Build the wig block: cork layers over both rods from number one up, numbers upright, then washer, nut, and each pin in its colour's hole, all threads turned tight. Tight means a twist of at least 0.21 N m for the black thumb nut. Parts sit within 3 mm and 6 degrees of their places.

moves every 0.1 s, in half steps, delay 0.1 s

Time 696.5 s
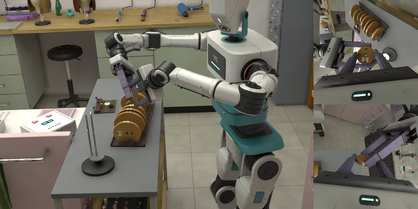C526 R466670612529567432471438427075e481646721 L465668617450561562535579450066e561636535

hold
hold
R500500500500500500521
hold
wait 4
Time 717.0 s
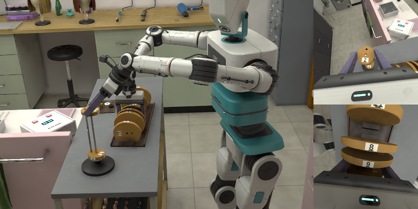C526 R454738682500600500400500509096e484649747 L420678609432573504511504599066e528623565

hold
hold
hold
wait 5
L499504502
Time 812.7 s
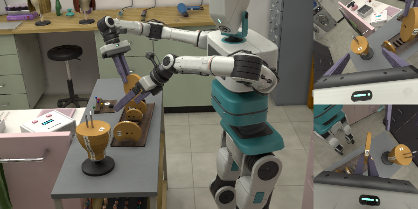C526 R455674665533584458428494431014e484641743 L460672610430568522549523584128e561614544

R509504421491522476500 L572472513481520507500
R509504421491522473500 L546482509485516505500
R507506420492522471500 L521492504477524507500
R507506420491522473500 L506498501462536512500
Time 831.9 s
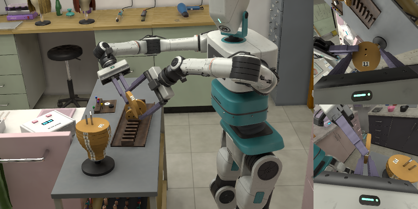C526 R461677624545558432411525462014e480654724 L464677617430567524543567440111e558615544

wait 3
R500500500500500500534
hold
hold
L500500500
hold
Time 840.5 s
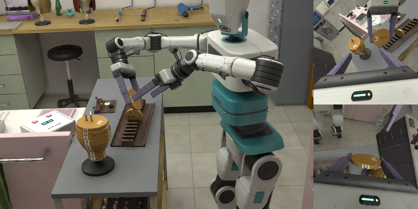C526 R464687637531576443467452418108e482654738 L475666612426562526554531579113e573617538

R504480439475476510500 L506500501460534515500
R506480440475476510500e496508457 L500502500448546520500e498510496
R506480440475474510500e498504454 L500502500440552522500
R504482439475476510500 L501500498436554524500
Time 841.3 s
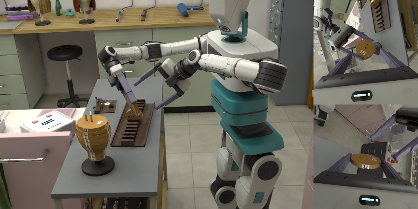C526 R466679613544559432504423436108e481659717 L477666612426562527559578481113e576619537

L500500500455538517500
R500500500 L500500500475522510500
Le502494504
hold
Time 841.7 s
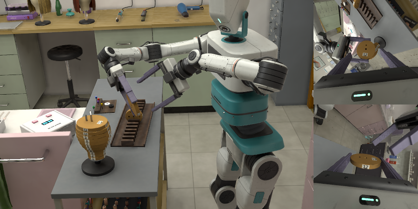C526 R466678612544558432505422437108e481659715 L477666612426562527543574448113e576618537

L499500502500500500500
hold
L493506503
L485512505
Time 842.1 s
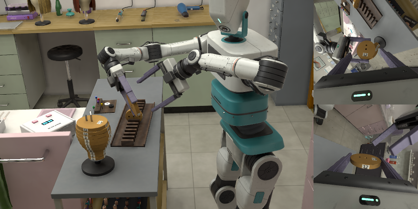C526 R466679612544558432505422437108e481659715 L477666612426562527542574447113e576617537

L473524509
L463532515
L459536517
L460534515499500502500
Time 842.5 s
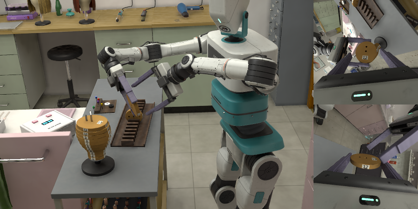C526 R466679612544558432505422437108e481659715 L470672615427562527543574447113e569616539

L470526510
L482516506
hold
L499500502
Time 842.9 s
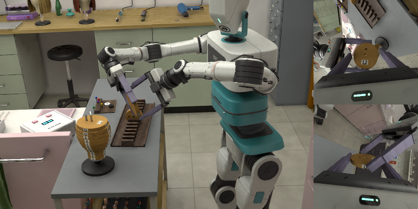C526 R466679612544558432505422437108e481659715 L464677617426562527542574447113e561617542

hold
L500500500500500500471
hold
hold
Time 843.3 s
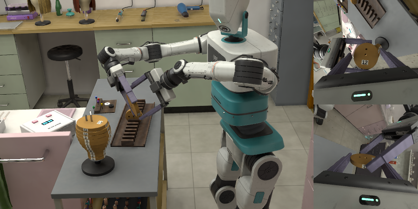C526 R466679612544558432505422437108e481659715 L464677617426562527542574447113e560617542

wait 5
R499500502500500500520
hold
hold
hold
R500500500
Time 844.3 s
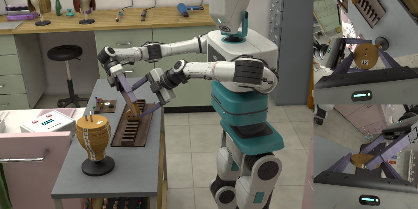C526 R466679612544558432505422437109e481659715 L464677617426562527542574447096e560617542

hold
R497494505
R488484519
R476470535
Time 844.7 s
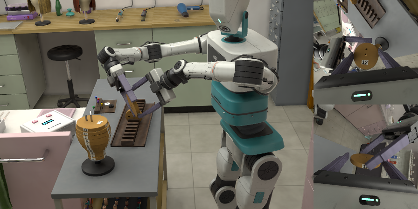C526 R466678612544558432505422437128e481659715 L464677617426562527542574447096e560617542

R465454553 L499500502
R465452556
R474464543
R486482522507508488473e500478504 Le499500502
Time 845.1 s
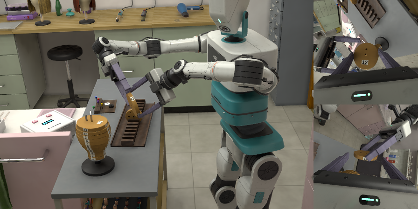C526 R459669622544558431505422437128e481654719 L464677617426562527542574447096e560617542

R495492509522526469500
R499498502533542450500
R500500500539552437500
R500502500542558432500
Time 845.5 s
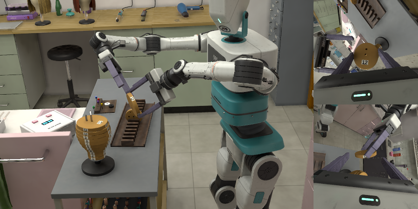C526 R458667626545558432476435428128e481650719 L464677617426562527542574447096e560617542

R500500500546560429500e500484504
R500500500543556435500
R500500500537548443500
R501500510529534461500 L494494499500498500500
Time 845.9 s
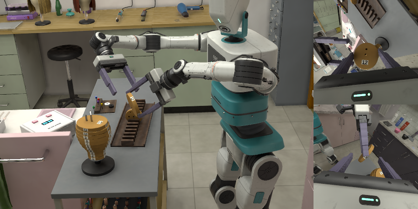C526 R457667625544558432423486438101e481648721 L464677617426562527542574447096e560617542

R499502528519518484500 L486482496502494497500
R499502556517510499500 L471466494504486493500e489466526
R499502586526510504500 L456448492504478490500
R500506603532512505500e513466574 L455446493504478490500
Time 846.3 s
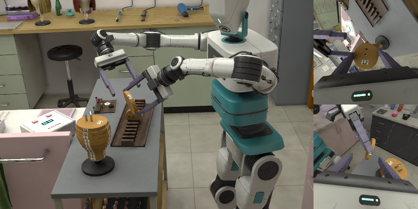C526 R457667630543562434413509452101e481646726 L462674616426563525545574450096e559613545

R501512606534514507500 L465460495504482493500
R499524600534514507500 L480478495516478493500
R499538593532514508500 L493492496534464490500
R499554586532516508500 L498498499552450488500
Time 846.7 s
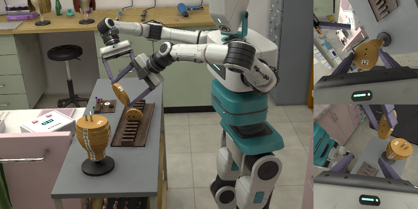C526 R457670655532580448407515466101e484641742 L453664615428567516559572465096e555608551

R498568579531516510500e519498549 L500498500568438485500e501502498
R497578573531516510500e518504544 L500500500573432484500
R497586571530518512500e517510541 L500500500574430482500
R498590569530518512500e516510535 L500500500576430483500
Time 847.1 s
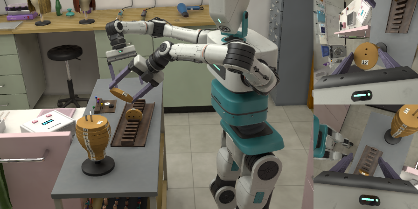C526 R456685673519592466403514482101e488641754 L453664614428567516568567530096e554608551

R498590569529518511500e514510530 L500500500576430483500
R497588566529518511500 L500500500572436483500
R499588567530518512500 L500500500562444484500
R498574557527516510500 L494504499542458488500
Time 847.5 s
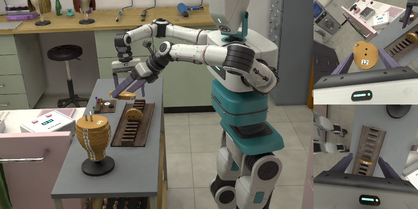C526 R455702686508598483400508497101e491644761 L453664615428567516547530583096e554610550

R498550541517510506500 L486510496520476494500
R500530523510506504500 L473518495507484497500
R501512510 L456528492503482495500
L453526492501484494500e461498533
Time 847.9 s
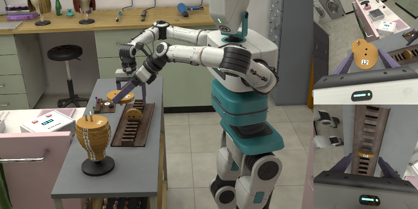C526 R455717698500600500400500509101e492647763 L450666614428568514521502598096e551611552

L465520495503488495500e473498525
L482510496501492498500
hold
hold
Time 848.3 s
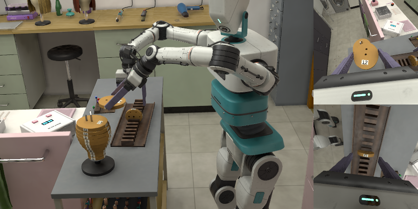C526 R455717698500600500400500509101e492647763 L442671612430571508511500599096e544611557

L500500500
hold
R500502500 L493500500
R500504500 L478500498
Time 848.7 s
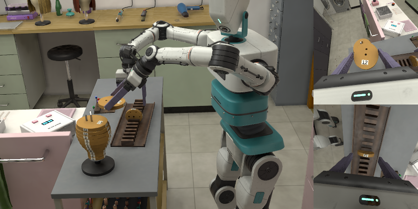C526 R455717698500600500400500509101e492647763 L441671612430571507511501599096e544611557

R498510499 L455500496498500499500
R499518497 L431500493495500497500
R498530499500502500500 L423502492495500497500
R500546500 L430504492494500499500
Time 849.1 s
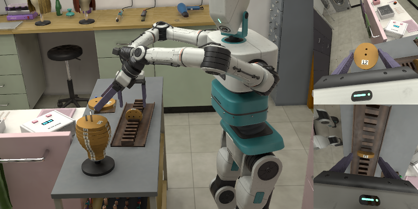C526 R455720698500600500400500509101e492648763 L430671611431572506511503599096e538613561

R500558500e496518495 L449510492
R501564498e496518495 L473514498
R500554500 L491520499
R500538500 L498522499
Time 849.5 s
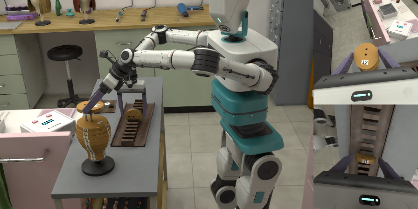C526 R455733698501600500400501510101e491652762 L421674610432573504511505599096e530617567

R500520500500500500471 L500516500
R500508500 L503514499
R500502500 L500508500
L500504500
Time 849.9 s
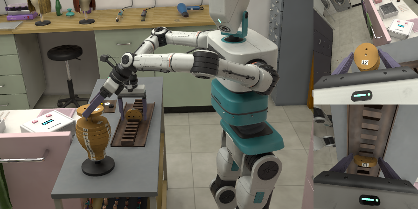C526 R455737698501600500400500510089e491654761 L420677609431573504511505599096e530618567

hold
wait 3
L499504502
L499512502
L499520502
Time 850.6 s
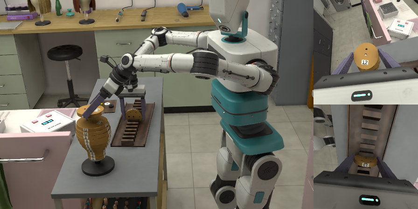C526 R455737698500600500400500510085e491654762 L420678609431573504511505599096e529619567

L502526501
L500524500504500500500
R500498500 L500520500510500504500e505506489
R500482500 L500516500
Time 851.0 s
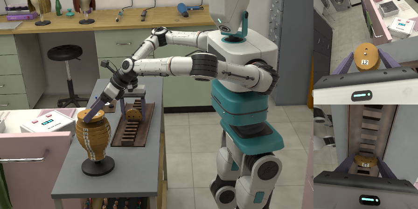C526 R455737698500600500400500510085e491654762 L420683609431572505511504599096e529621566

R500460500 L500512500502500501500
R500432500 L502510501
R499410497 L502510501
R502408489498504496500e499462494 L500508500
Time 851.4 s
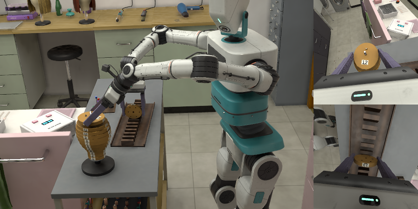C526 R455729698500600500400500510085e491651763 L420686609430571507511501599096e529621565

R505420477494510494500e496464488 L500506500500500500516
R506438459492516490500
R508456444490522487500
R509468433487526483500
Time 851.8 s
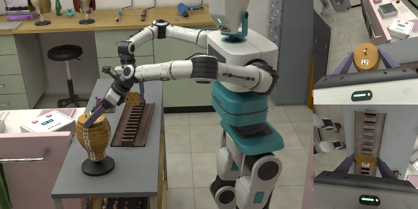C526 R456711692504600496402505517085e491644760 L420687609430571507511501599096e529622565

R509472428485528482500 L503498499
R509474428484528483500 L513488498
R510474426484528483500 L526474495
R510474426484528481500e488498469 L546454493500502500500
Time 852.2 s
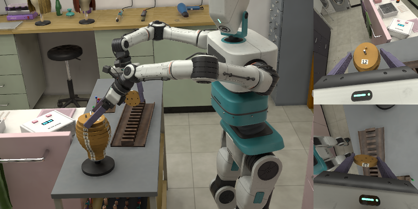C526 R458704677516597484409521536085e487644752 L422686609430571507511501599112e530621564

R510474426484528481500 L564440495500504500479
R507472427486528480500 L577444498496508502500
R509474428488526478500 L582454501495514504500
R508472425488526478500 L585468503492520505500e568484455
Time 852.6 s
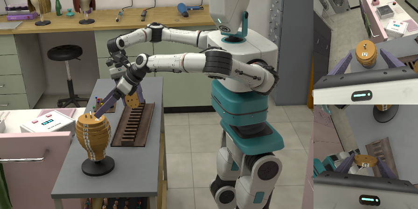C526 R460698661525592469423539551085e484644744 L435675609429570509514502599106e541614557

R508472425488526478500 L590480506489524507500e570492454
R509472428489524477500 L594486508488528509500e573504451
R508472430490524475500 L596486508489530510500e577512451
R509472428491524473500 L598486509489530510500e580520453
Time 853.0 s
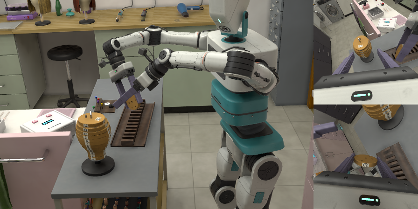C526 R463692644534583455443556560085e482646736 L455669610427567516531511595091e556613546

R509472428491522473500 L594488511487530510500e576528457
R506472429491522473500 L572492509490524508500e558526470
R506470429491524473500 L546496505491518506500
R506470429491522473500 L522498502476526509500
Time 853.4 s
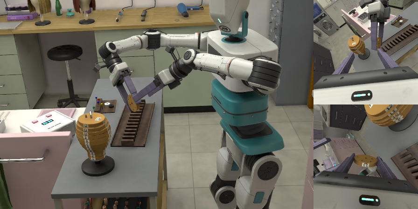C526 R465685628542572444467569564085e481647726 L474666612426562526548522585091e573618538

R506472433492520474500e500506462 L506500501457538516500
R504480448494516480500e501500475 L500500500442548521500
R502486466496512488500e502504489 L500500500434556523500
R501492484497506493500e502506497 L499500502430558525500
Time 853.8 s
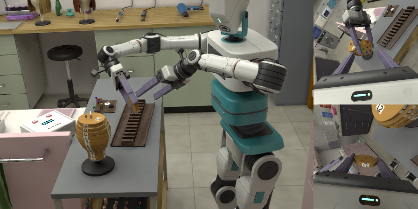C526 R466679614545560434491577564085e481649718 L477666612427562527564550558091e575619537

L500500500431558528500
L500500500431560528500
L500500500432558526500e495506497
L500500500439552523500
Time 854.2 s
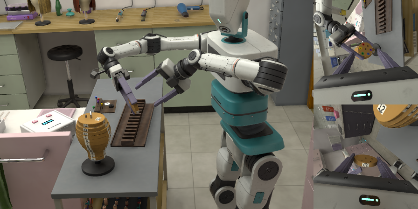C526 R466678612545558432495578563085e481649717 L477666612426562527563578493091e576618537

L500500500449542518500
L500500500470524510500
L500500500
hold
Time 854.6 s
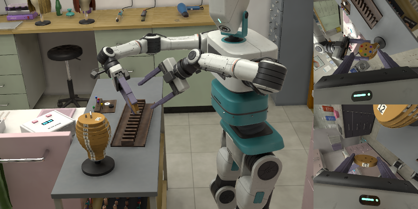C526 R466678612545558432495578563085e481649717 L477666612427562527543573447091e575618537

hold
L493506503
L485514505
R500500500 L472524511
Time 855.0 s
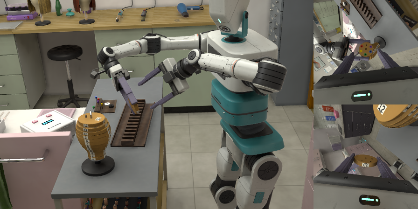C526 R466678612545558432495578563085e481649717 L477666612427562527543573447091e574618537

L463532515501500503500
L459536517
L460534515
L472524511
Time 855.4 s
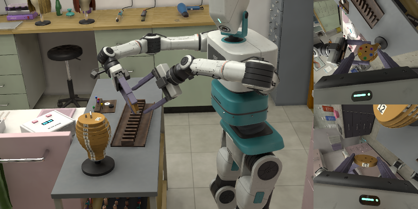C526 R466678612545558432495578563085e481649717 L469673615426562527542574447091e565618540

L484514507
L493506503
L497502501499500502500
hold
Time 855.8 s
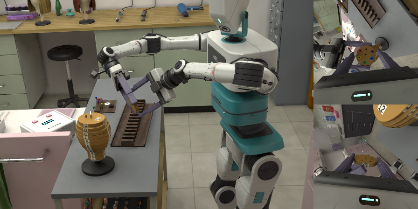C526 R466678612545558432495578563085e481649717 L465677617426562527542574447091e560619541

L500500500500500500471
hold
hold
hold
